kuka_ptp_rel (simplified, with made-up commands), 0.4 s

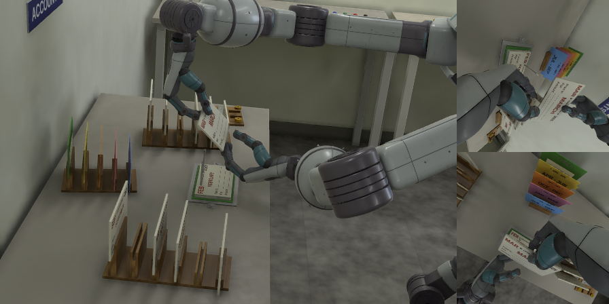R joints 115 22 -76 68 87 -105 46, 797 -55 209, -70 0 -71, 71 0 -70, 0, tips 21 49 152, 32 68 154, 7 67 154. L joints 107 35 -116 120 -28 -65 -92, 711 -54 130, 68 -60 43, -56 -5 82, 22, tips 21 -37 154, 30 -79 154, 6 -79 155. Torso joints 407. Base. Camera 710 1671 907, 1 -91 -42, -100 -5 8

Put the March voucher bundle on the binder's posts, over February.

L: PTP_REL {A1 1.83, A2 -0.15, A3 0.73, A4 -1.70, A5 0.28, A6 1.80, A7 0.43}
L: GRIP(22.5)
